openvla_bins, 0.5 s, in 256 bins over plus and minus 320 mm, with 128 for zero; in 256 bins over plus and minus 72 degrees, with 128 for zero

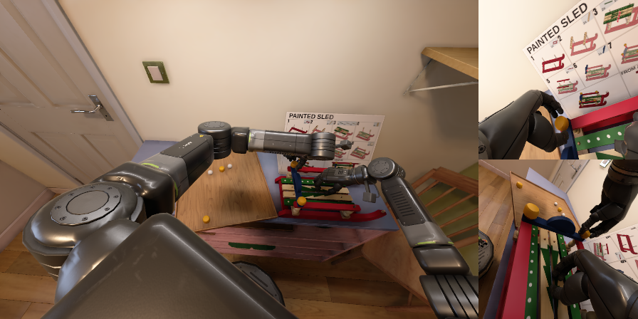R 345 128 657, 0 65 76, -83 -42 36, 14, tips 16 34 125, 24 63 126, 6 63 125, -10 40 66, -22 39 59. L 232 14 664, 2 66 75, 15 74 -65, 33, tips 15 -23 124, 24 -71 125, 6 -71 126, -10 -40 66, -22 -39 60. Base. Head 34 49. Camera 658, 0 -66 -75

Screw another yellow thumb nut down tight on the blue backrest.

128 128 128 128 128 128 71 128 127 128 128 128 128 128 128 128 128 128 128 128 128 128 128 128 128 128 128 128 70 128 126 128 128 130 128 128 130 128 128 128 128 128 128 128 128 128 128 128 128
